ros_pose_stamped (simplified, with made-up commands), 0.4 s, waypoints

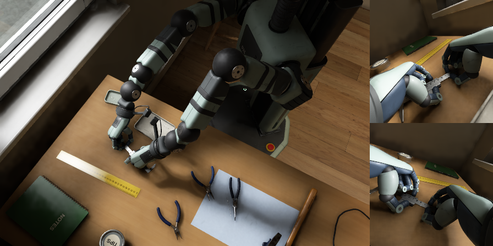R 642 187 0, -12 52 -84, 92 37 11, 2, tips 15 27 90, 16 47 93, 6 37 54, -8 35 48. L 620 223 0, 26 -43 -86, -89 -45 -5, 11, tips 14 -22 91, 15 -53 92, 6 -38 53, -9 -36 47. Camera 608 622 1048, -17 -40 -90, -96 29 5
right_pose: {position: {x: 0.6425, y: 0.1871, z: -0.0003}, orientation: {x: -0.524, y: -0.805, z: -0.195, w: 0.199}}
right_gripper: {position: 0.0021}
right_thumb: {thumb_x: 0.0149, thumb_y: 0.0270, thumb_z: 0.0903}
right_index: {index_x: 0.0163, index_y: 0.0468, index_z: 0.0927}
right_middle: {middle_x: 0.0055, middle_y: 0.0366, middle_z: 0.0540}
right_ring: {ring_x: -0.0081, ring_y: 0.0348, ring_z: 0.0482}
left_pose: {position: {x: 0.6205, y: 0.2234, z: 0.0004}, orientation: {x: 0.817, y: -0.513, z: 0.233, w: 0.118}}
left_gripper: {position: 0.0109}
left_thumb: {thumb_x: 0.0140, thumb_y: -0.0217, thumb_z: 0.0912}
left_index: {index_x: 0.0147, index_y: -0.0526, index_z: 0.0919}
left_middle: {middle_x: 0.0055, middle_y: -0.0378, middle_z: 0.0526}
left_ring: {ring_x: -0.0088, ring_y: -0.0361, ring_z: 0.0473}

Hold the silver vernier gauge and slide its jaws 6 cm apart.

right_pose: {position: {x: 0.6412, y: 0.1875, z: -0.0019}, orientation: {x: -0.524, y: -0.805, z: -0.194, w: 0.200}}
right_gripper: {position: 0.0000}
right_thumb: {thumb_x: 0.0153, thumb_y: 0.0305, thumb_z: 0.0892}
right_index: {index_x: 0.0167, index_y: 0.0428, index_z: 0.0912}
right_middle: {middle_x: 0.0055, middle_y: 0.0376, middle_z: 0.0532}
right_ring: {ring_x: -0.0081, ring_y: 0.0349, ring_z: 0.0481}
left_pose: {position: {x: 0.6229, y: 0.2216, z: 0.0005}, orientation: {x: 0.819, y: -0.512, z: 0.233, w: 0.118}}
left_gripper: {position: 0.0000}
left_thumb: {thumb_x: 0.0140, thumb_y: -0.0242, thumb_z: 0.0903}
left_index: {index_x: 0.0152, index_y: -0.0491, index_z: 0.0905}
left_middle: {middle_x: 0.0055, middle_y: -0.0379, middle_z: 0.0525}
left_ring: {ring_x: -0.0088, ring_y: -0.0362, ring_z: 0.0472}
